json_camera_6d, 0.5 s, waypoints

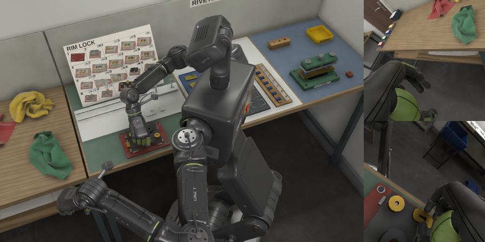R -160 91 1649, 2 64 77, 36 71 -60, 9, tips 18 30 106, 18 64 108, 7 44 70, -10 41 62, -21 40 57. L -319 272 1180, 2 64 77, 92 29 -27, 36, tips 15 -21 125, 24 -72 126, 6 -72 126, -10 -40 66, -22 -39 60. Base. Camera 2169, -2 -65 -76
{"right": {"position": [-0.160, 0.091, 1.649], "rotation": [0.933, -0.290, 0.215, 0.360, 0.714, -0.600], "gripper": 0.009, "thumb": [0.018, 0.030, 0.106], "index": [0.018, 0.064, 0.108], "middle": [0.007, 0.044, 0.070], "ring": [-0.010, 0.041, 0.062], "little": [-0.021, 0.040, 0.057]}, "left": {"position": [-0.319, 0.272, 1.180], "rotation": [0.393, -0.712, 0.582, 0.919, 0.289, -0.268], "gripper": 0.036, "thumb": [0.015, -0.021, 0.125], "index": [0.024, -0.072, 0.126], "middle": [0.006, -0.072, 0.126], "ring": [-0.010, -0.040, 0.066], "little": [-0.022, -0.039, 0.060]}, "base": [0.000, 0.000, 0.000]}

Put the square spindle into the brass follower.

{"right": {"position": [-0.160, 0.090, 1.648], "rotation": [0.933, -0.290, 0.214, 0.360, 0.714, -0.601], "gripper": 0.017, "thumb": [0.017, 0.025, 0.106], "index": [0.017, 0.068, 0.107], "middle": [0.006, 0.044, 0.074], "ring": [-0.010, 0.040, 0.066], "little": [-0.021, 0.039, 0.059]}, "left": {"position": [-0.319, 0.272, 1.180], "rotation": [0.393, -0.711, 0.583, 0.919, 0.289, -0.267], "gripper": 0.036, "thumb": [0.015, -0.021, 0.125], "index": [0.024, -0.072, 0.126], "middle": [0.006, -0.072, 0.126], "ring": [-0.010, -0.040, 0.065], "little": [-0.021, -0.039, 0.059]}, "base": [0.000, 0.000, 0.000]}
